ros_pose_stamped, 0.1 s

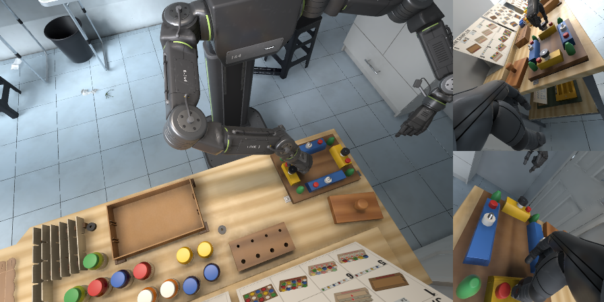R 463 58 39, 0 0 -100, 48 88 0, 26, tips 12 10 105, 13 60 105, 5 37 62, -8 34 55, -18 32 50. L 472 465 77, 0 0 -100, -51 86 0, 26, tips 13 -12 105, 13 -65 105, 5 -37 62, -8 -33 55, -18 -33 50. Base. Camera 695 -289 845, -42 14 -90, 33 94 -1
right_pose: {position: {x: 0.4628, y: 0.0578, z: 0.0393}, orientation: {x: 0.248, y: 0.969, z: 0.000, w: 0.002}}
right_gripper: {position: 0.0258}
right_thumb: {thumb_x: 0.0115, thumb_y: 0.0101, thumb_z: 0.1047}
right_index: {index_x: 0.0129, index_y: 0.0604, index_z: 0.1053}
right_middle: {middle_x: 0.0051, middle_y: 0.0367, middle_z: 0.0622}
right_ring: {ring_x: -0.0085, ring_y: 0.0336, ring_z: 0.0554}
right_little: {little_x: -0.0181, little_y: 0.0324, little_z: 0.0496}
left_pose: {position: {x: 0.4723, y: 0.4647, z: 0.0767}, orientation: {x: -0.264, y: 0.965, z: 0.001, w: 0.000}}
left_gripper: {position: 0.0259}
left_thumb: {thumb_x: 0.0128, thumb_y: -0.0125, thumb_z: 0.1046}
left_index: {index_x: 0.0130, index_y: -0.0654, index_z: 0.1049}
left_middle: {middle_x: 0.0054, middle_y: -0.0365, middle_z: 0.0621}
left_ring: {ring_x: -0.0081, ring_y: -0.0334, ring_z: 0.0554}
left_little: {little_x: -0.0177, little_y: -0.0327, little_z: 0.0498}
base: {forward: 0.0000, left: 0.0000, turn_left: 0.000}

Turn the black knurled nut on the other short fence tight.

right_pose: {position: {x: 0.4382, y: 0.0264, z: 0.0386}, orientation: {x: 0.248, y: 0.969, z: 0.000, w: 0.002}}
right_gripper: {position: 0.0154}
right_thumb: {thumb_x: 0.0165, thumb_y: 0.0211, thumb_z: 0.1037}
right_index: {index_x: 0.0123, index_y: 0.0597, index_z: 0.1054}
right_middle: {middle_x: 0.0050, middle_y: 0.0368, middle_z: 0.0624}
right_ring: {ring_x: -0.0085, ring_y: 0.0338, ring_z: 0.0548}
right_little: {little_x: -0.0176, little_y: 0.0323, little_z: 0.0489}
left_pose: {position: {x: 0.4735, y: 0.4671, z: 0.0747}, orientation: {x: -0.264, y: 0.965, z: 0.000, w: -0.001}}
left_thumb: {thumb_x: 0.0129, thumb_y: -0.0117, thumb_z: 0.1046}
left_middle: {middle_x: 0.0054, middle_y: -0.0366, middle_z: 0.0622}
left_ring: {ring_x: -0.0081, ring_y: -0.0335, ring_z: 0.0555}
left_little: {little_x: -0.0179, little_y: -0.0332, little_z: 0.0494}
base: {forward: 0.0001, left: 0.0001, turn_left: 0.000}
